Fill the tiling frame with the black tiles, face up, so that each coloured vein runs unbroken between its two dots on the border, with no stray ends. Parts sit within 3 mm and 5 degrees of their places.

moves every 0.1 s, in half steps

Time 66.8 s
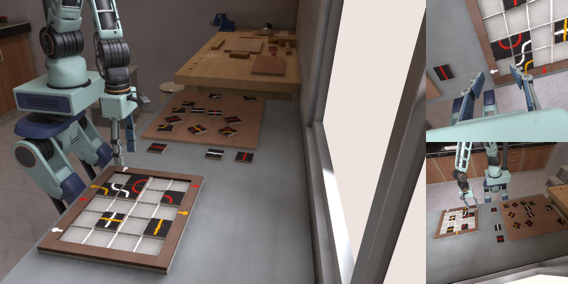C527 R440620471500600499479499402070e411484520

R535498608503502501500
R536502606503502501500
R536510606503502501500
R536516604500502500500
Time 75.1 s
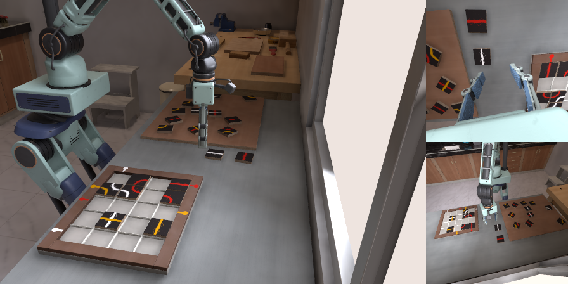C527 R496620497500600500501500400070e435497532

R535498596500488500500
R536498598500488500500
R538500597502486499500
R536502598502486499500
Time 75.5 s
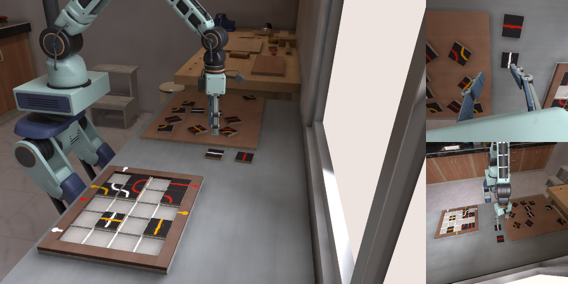C527 R503620518500600500511500401070e437496542

R535504596500488500500
R536504598500488500500
R536506598500488500500
R537506595500488500500
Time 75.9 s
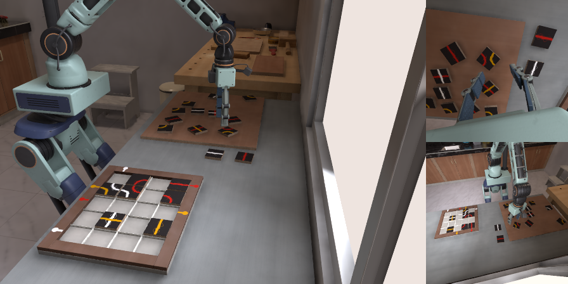C527 R511621540500600499520499402070e440499551

R535510596502488499500e520524546
R535512596502488499500
R534516592500488500500
R534518586500488500500
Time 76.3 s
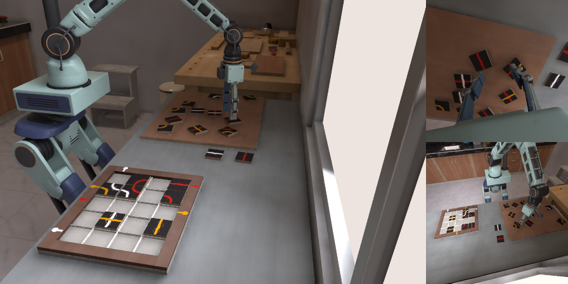C527 R519624560499600500529500404070e445505561

R526522569502490499500
R518522553501492497500
R510520530499494498500
R507516514500496500500
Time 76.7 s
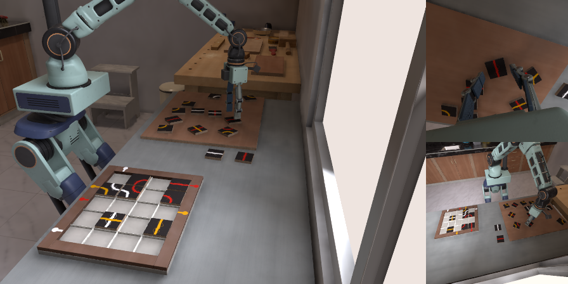C527 R523628570500600499534499406070e448511566

R503510503
hold
hold
hold
hold
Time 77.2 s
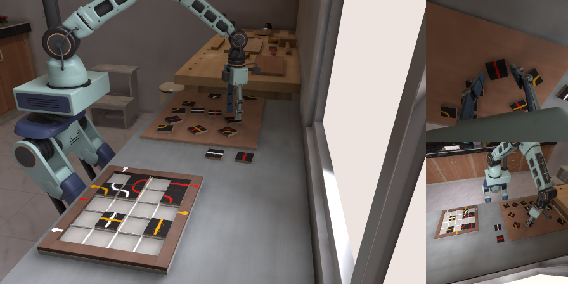C527 R523629570500600500534500406070e449512566

R500512500
R498524501
R498524501
R500514500
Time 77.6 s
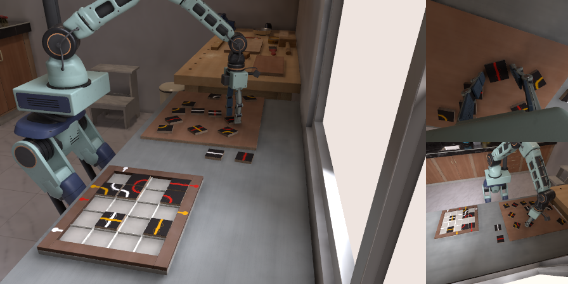C527 R523633570500600500534500406070e450514566

hold
hold
R500500500500502500478
hold
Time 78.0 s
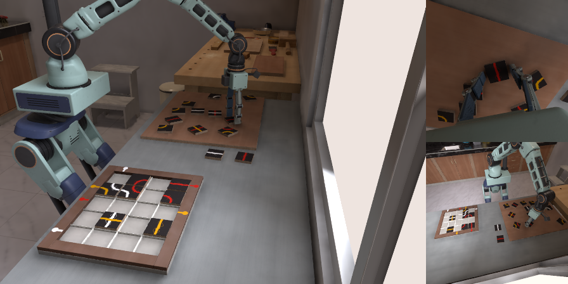C527 R523634570500600500533500406063e450514566

hold
hold
hold
hold
R500500500500500500493
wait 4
R500484500
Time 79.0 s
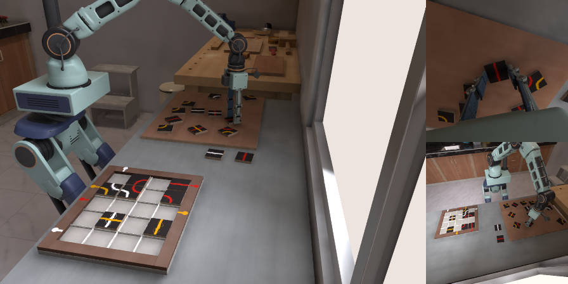C527 R523634570500600500533500406054e450514566

R497466497
R487458475500504500500
R476462449500508500500
R466468425502510499500
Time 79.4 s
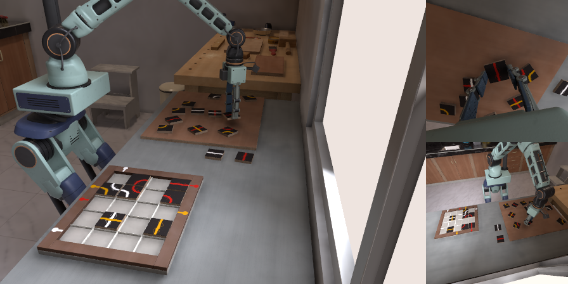C527 R520626565500600500531500405054e446508563

R457476411500510500500
R454482402500510500500
R454486402501512502500
R456490401499512503500
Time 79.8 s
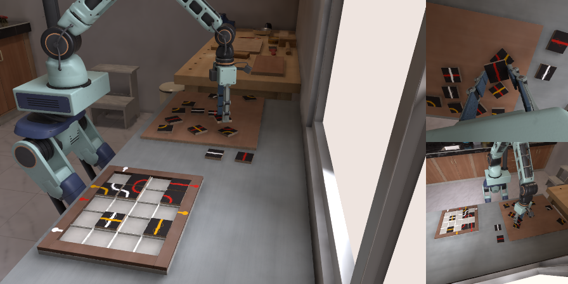C527 R511622545501600501523501403054e440499554

R456492401499510503500
R454494402500510500500
R454494402500512500500
R454494402498512501500
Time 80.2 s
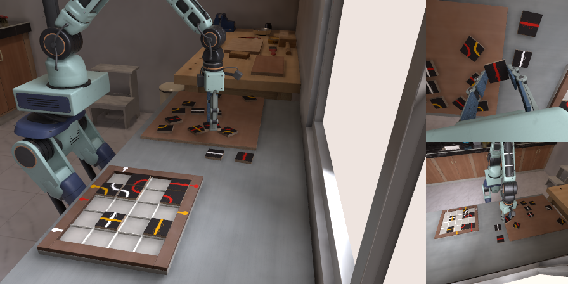C527 R500620523500600501515501401054e435494544

R456496403498512501500
R454498402500512500500e486494465
R453500400501512502500
R454502402498510501500
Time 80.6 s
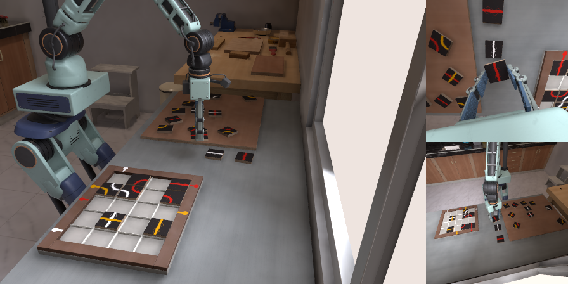C527 R490620502500600501506501400054e432493536

R456502403498510501500
R454502402500512500500
R454502402500512500500
R454504402498512501500
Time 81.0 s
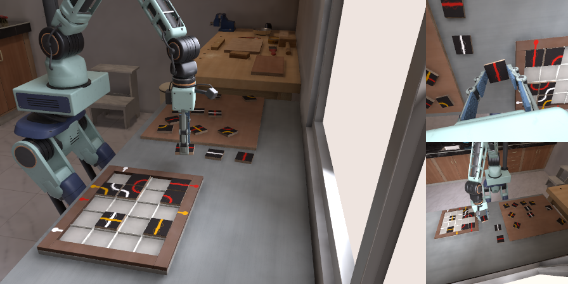C527 R480620481500600501497501400054e429494525

R456506403498512501500
R456508403498510501500
R454512404500510500500
R457514407499512498500
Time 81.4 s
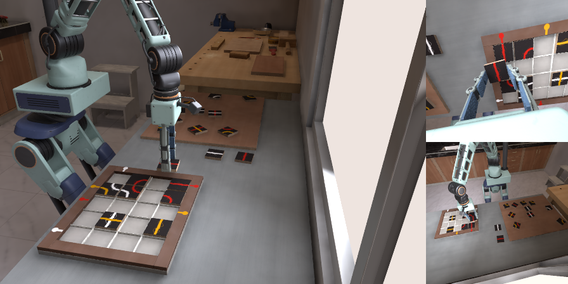C527 R470622459499600500489500401054e427498514

R462516414497512499500
R467518429498510501500
R476520447498506501500
R485518467498504501500
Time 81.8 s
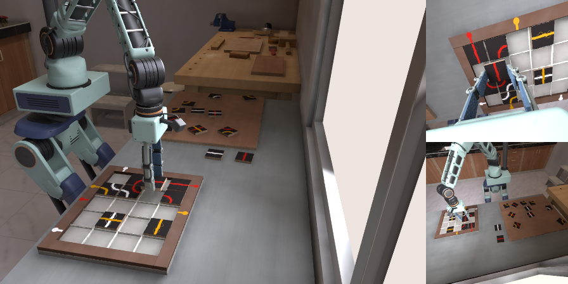C527 R462626444500600500482500402054e426504504

R492514484
R498508494
hold
hold
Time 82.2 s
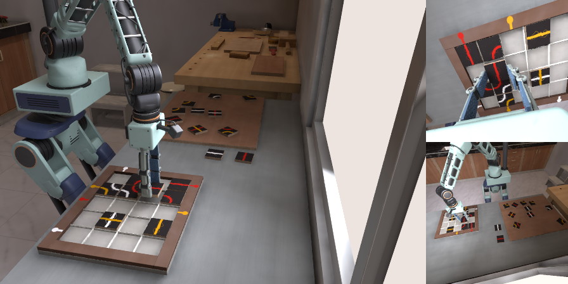C527 R461628442500600499481499402054e426505503

hold
hold
R500508500502502499500
R500516500
R500522500
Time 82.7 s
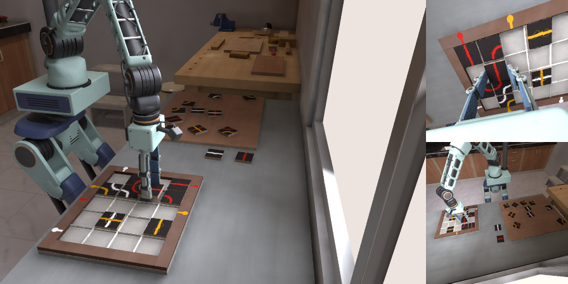C527 R461630442500600500480500402054e426506502

R500520500
R500514500
hold
R501502502
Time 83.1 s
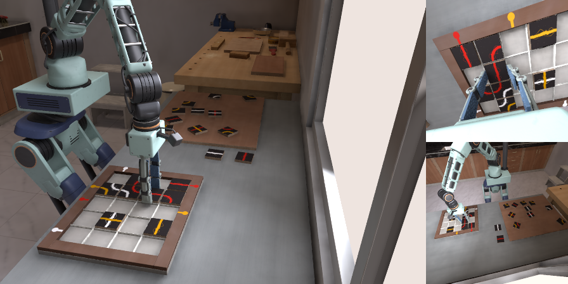C527 R461633441500600500480500402054e427508501

hold
hold
hold
R500500500500500500510
hold
